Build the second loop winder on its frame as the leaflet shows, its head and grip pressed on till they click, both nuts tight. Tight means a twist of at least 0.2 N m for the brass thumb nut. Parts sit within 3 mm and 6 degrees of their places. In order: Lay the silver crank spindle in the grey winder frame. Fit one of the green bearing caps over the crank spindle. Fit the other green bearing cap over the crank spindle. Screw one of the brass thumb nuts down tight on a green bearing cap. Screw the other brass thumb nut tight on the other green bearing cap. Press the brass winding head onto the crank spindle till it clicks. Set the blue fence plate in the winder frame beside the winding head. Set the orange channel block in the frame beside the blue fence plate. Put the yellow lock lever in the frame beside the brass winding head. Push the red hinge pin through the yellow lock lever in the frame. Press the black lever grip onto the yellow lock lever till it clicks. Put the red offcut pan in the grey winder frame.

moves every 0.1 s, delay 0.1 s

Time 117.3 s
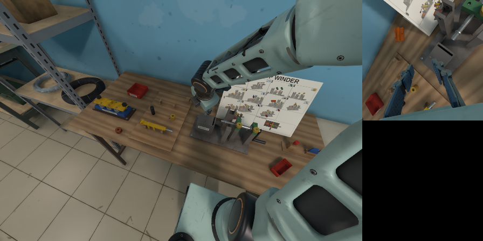C553 R525622357515588544556529423050e543503266

R458518489509479483500
R455518501509480483500
R453519512508482484500
R453520516507484484500
R459521516506488486500
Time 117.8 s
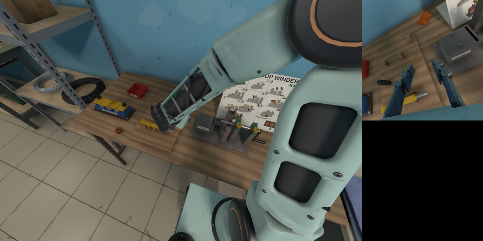C553 R500632355520574565588514456050e535511288

R466519515505491489500
R479515513503494493500
R490511509502496496500
R497506505
hold
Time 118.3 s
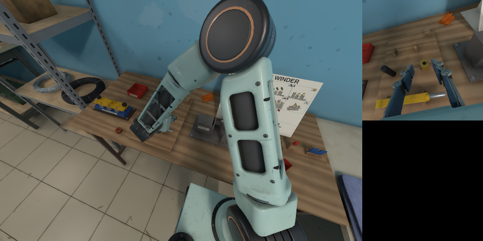C554 R485641362523564573596500470050e521526305

hold
hold
hold
hold
R502504502
R504508504500499500500
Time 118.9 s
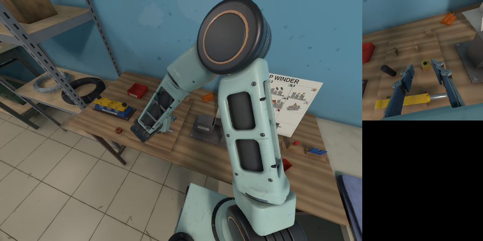C553 R485642362522564573596500471050e521527306

R506513507
R508517510500499500500
R507519512
R506519512
R504514510
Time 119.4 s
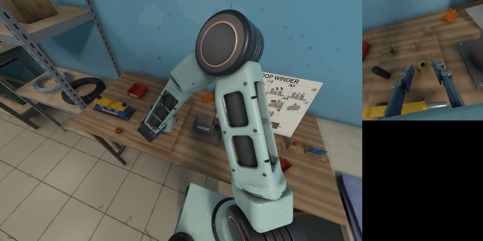C554 R488650367521564574596500472050e521532311

R502509508
R501505504
hold
hold
R500500499500500500460
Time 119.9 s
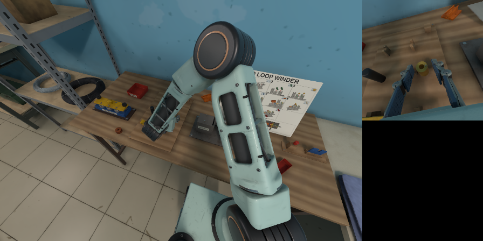C553 R489654370521564574596500472050e521535314

R500500500500500500460
R500500500500500500460
hold
hold
R500500500500499500460
R500500500500499500465
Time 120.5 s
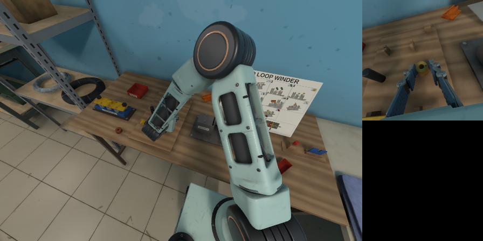C553 R489654370521564574596500473030e521535314

hold
R500500500
hold
hold
hold
R500491500
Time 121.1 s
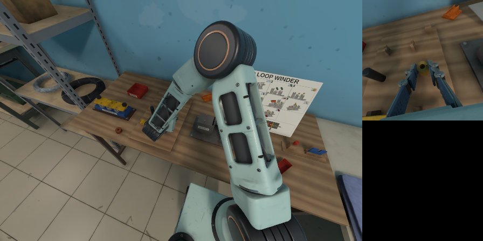C553 R489654370521564574596500473029e521535314

R501481500499500499500
R504471499493497493500e515476482
R510465498487493487500
R518464495481490482500
R524466493477487479500
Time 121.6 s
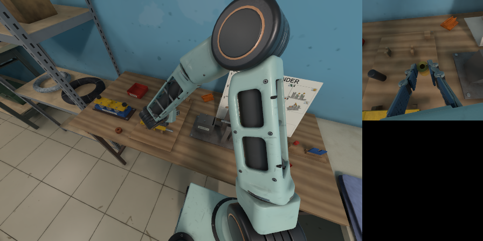C554 R492641369525571566597483481029e526526306

R528473492475485479500
R530479491473484479500e522493494
R532482490471482480500e522500503
R534486489469481481500
R537490489467480482500
